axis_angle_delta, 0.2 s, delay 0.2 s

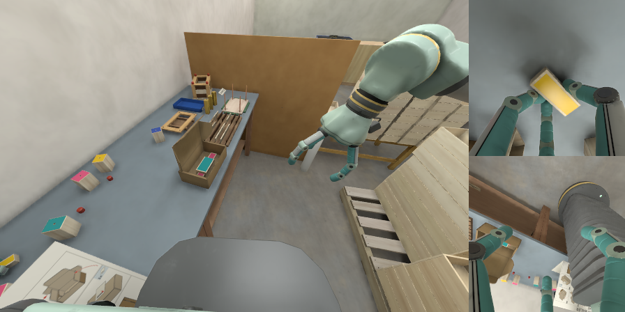R 400 -186 337, 1 26 -97, -97 22 5, 112, tips 0 -64 147, 55 32 147, -56 33 147. L 155 770 16, 5 4 -100, 76 64 6, 21, tips 0 35 147, 2 -8 145, -10 -6 143. Base. Head 3 45. Camera 105 6 633, 71 4 -71, 5 -100 0

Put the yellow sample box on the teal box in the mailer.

right position: 0.0 0.0 0.0; rotation: 0.97 -0.24 0.00 0.1; gripper: 11.3; thumb: 0.0 0.0 0.0; index: 0.0 0.1 0.1; middle: 0.0 0.0 0.0
left position: 0.6 -1.1 10.5; rotation: -0.02 -0.08 1.00 0.9; gripper: 0.6; thumb: 0.0 -1.9 -0.6; index: -1.1 1.6 -1.0; middle: 1.0 0.6 -0.6
base: 0.0 0.0 0.0
head: -0.1 0.0
